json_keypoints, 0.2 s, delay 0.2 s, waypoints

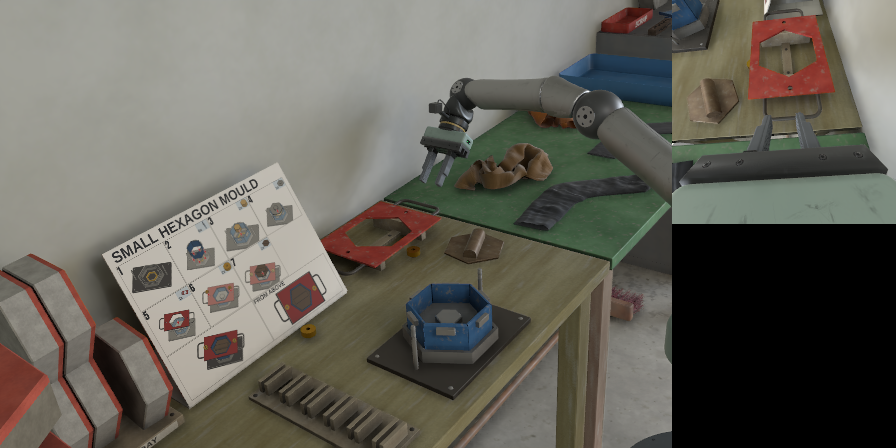R 38 -685 890, 71 0 -71, 0 -100 0, 34. Base. Camera 1370 288 1660, -63 -62 -46, -65 75 -11
{"arm": {"points": [-46.8, -685.0, 974.7, 38.1, -658.2, 889.9, 38.1, -711.8, 889.9]}, "base": [0.0, 0.0, 0.000]}

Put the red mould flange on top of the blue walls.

{"arm": {"points": [-40.3, -700.9, 948.6, 49.0, -674.3, 868.3, 49.0, -727.9, 868.5]}, "base": [0.4, 0.0, 0.000]}
